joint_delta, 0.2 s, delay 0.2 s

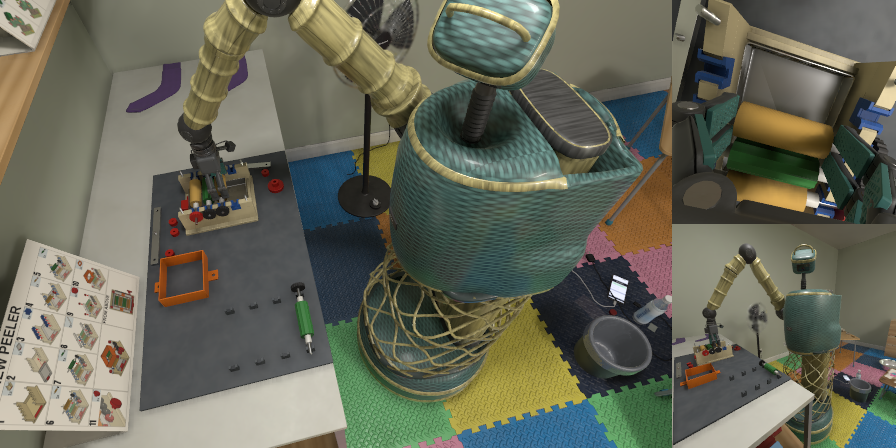R joints 144 -5 -16 115 24 -34 148, 663 -323 107, -1 -1 -100, -3 100 -1, 95. Torso joints 554. Base. Camera 434 568 1012, -9 -58 -81, -98 20 -4

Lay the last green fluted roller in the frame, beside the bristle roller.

R502499500500500498500508 B500500500
